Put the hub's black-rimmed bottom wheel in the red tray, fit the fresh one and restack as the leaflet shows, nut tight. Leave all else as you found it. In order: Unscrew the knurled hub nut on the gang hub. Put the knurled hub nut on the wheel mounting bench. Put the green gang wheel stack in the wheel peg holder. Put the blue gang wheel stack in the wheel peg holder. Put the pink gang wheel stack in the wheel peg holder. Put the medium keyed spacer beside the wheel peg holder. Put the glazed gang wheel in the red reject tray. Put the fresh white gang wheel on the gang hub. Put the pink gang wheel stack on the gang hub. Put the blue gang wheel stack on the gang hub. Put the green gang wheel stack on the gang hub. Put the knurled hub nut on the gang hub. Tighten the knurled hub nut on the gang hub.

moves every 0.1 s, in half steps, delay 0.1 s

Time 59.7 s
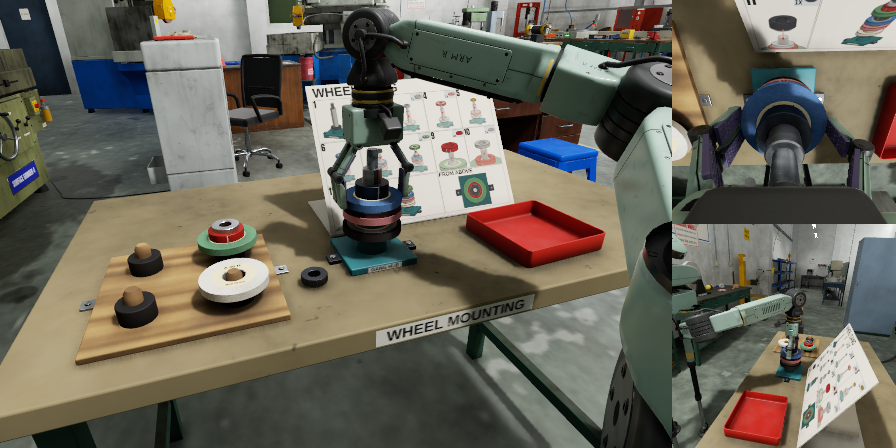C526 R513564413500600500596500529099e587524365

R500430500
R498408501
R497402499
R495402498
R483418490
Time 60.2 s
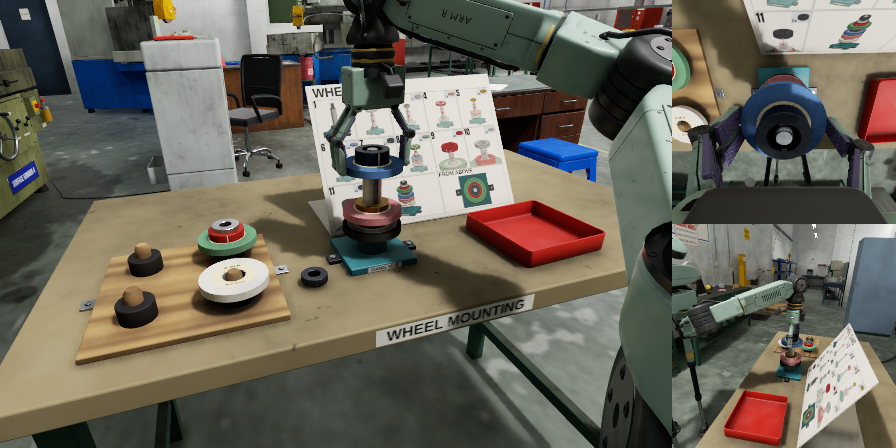C526 R513547413500600500596500529099e582516364

R466440479
R438468465
R418488453
R407504447e450488505
R402512445e448492504
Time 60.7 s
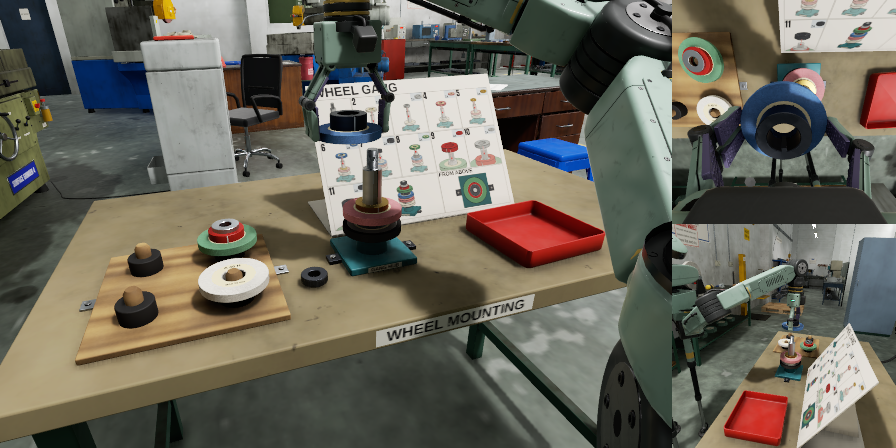C526 R501535407500600500596500529099e572509363

R405522446e447500507
R405530448e444506510
R405536448e443506508
R408536449
R407540447
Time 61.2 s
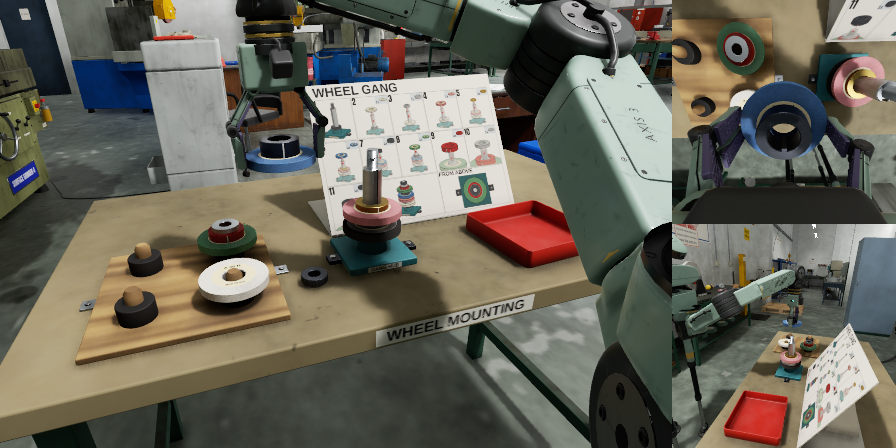C526 R477541393501600500596499529099e558509366

R410538448
R407538447
R408538449
R410538448
R410538448
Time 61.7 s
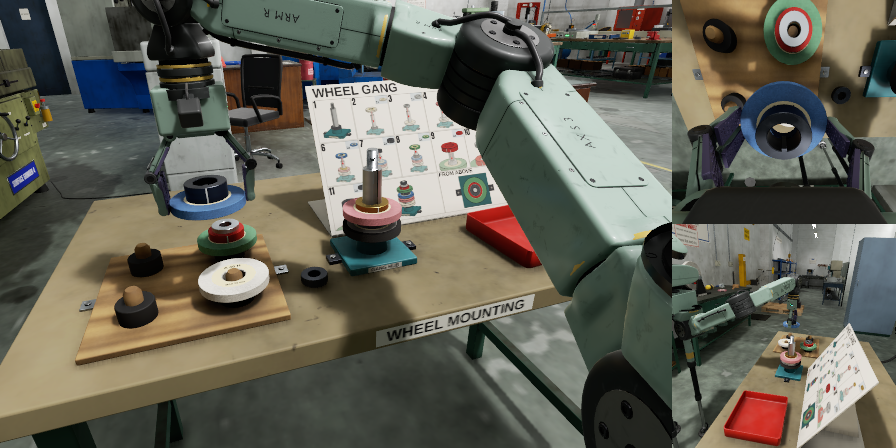C526 R453552380501600500596499529099e539512366

R411538450
R414542453
R436548465
R458552476
R483550490
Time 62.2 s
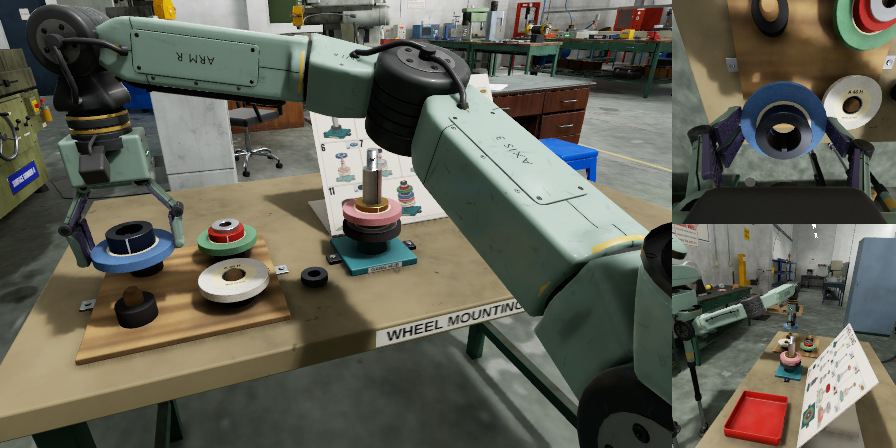C526 R431564368501600500596499529099e520518363

R495542498
R503522501
hold
hold
R500496500
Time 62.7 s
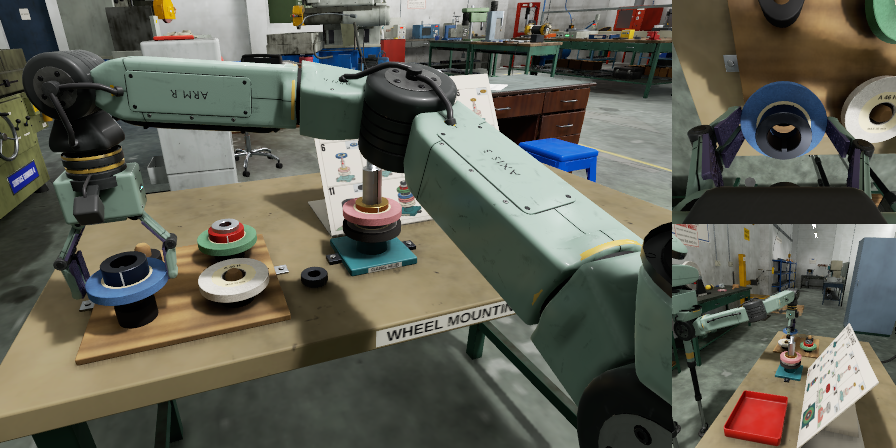C526 R429573367500600500596500529099e519522365

hold
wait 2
R500504500
R500514500
R502522499
R502524499
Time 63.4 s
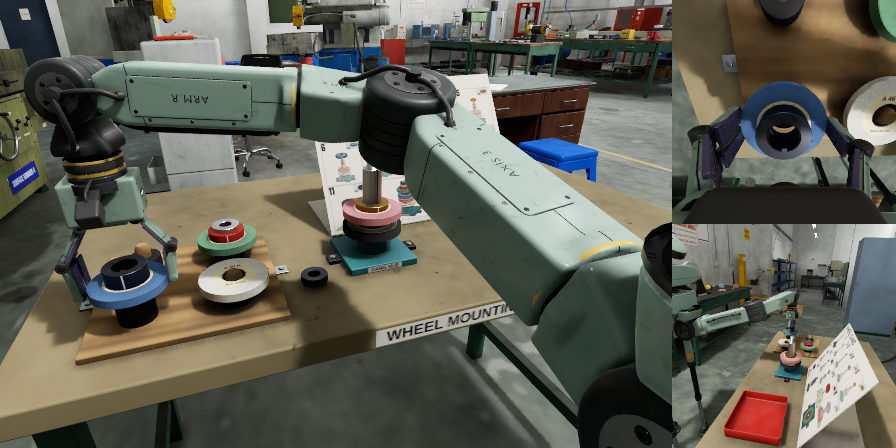C526 R429575367500600500596500529099e519523365

R500522500
R500518500
R500510500
hold
hold
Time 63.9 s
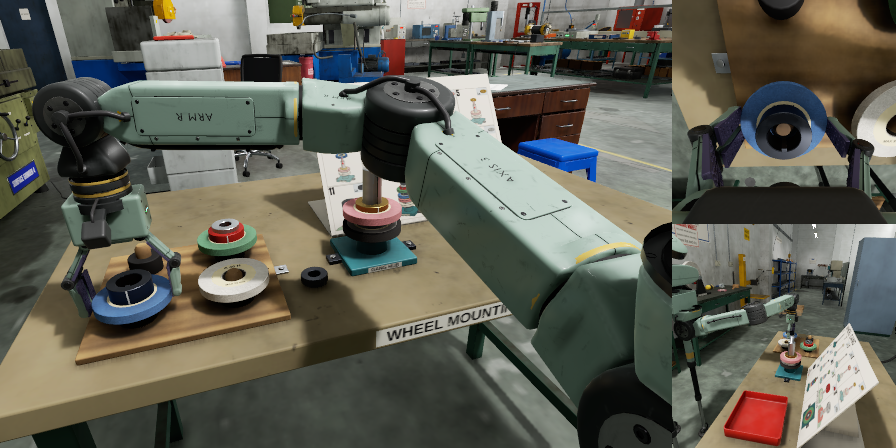C526 R429580367500600500596500529099e519526366

R499498498500498500513
hold
hold
hold
hold
hold
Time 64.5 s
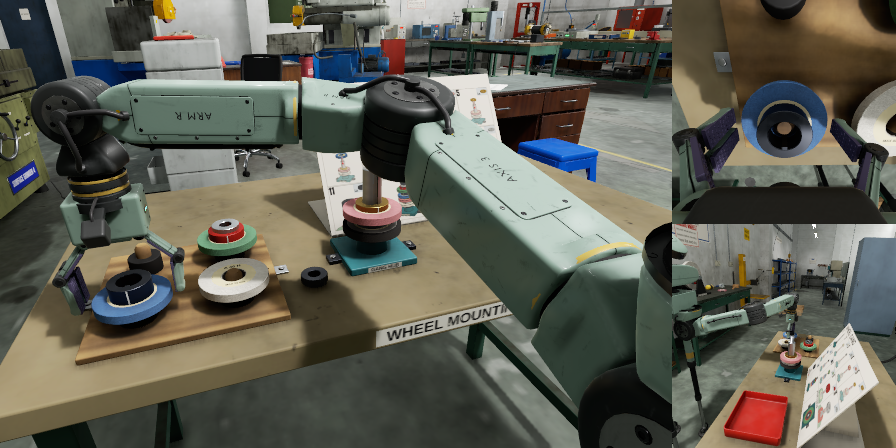C526 R429580367500600500595500530112e519526366

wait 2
R501484502
R503462501
R503434501501500502500
R509420505
R528420517505500502500
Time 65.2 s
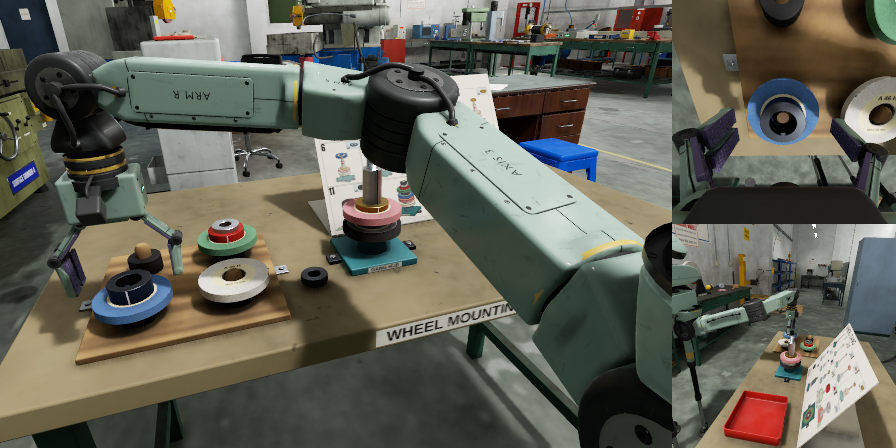C526 R429571367499600500595501530112e519523365

R551436529512500504500
R570448540517500504500
R584454548519500505500e591480517
R589460548519500505500e597490517
R589460550520502507500
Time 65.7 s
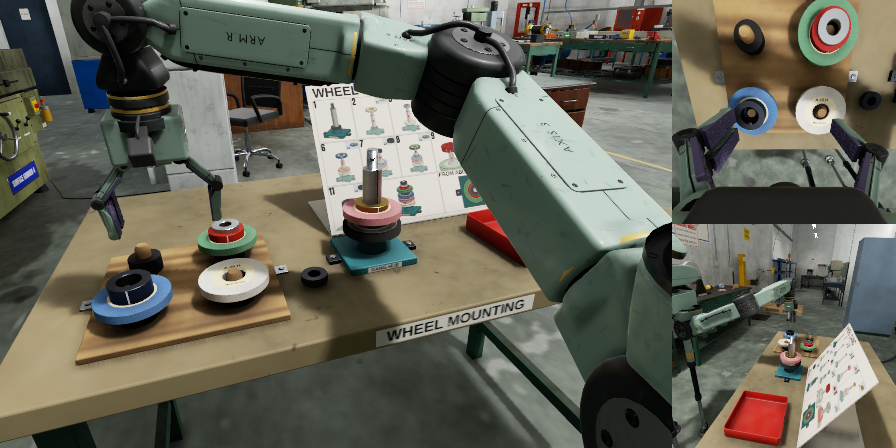C526 R445555376495599513595500530112e534514366

R588458551519502505500
R590458552519500505500e591504506
R590460552519500505500e588514505
R589460550519500505500e592510497
R589458550521500504500
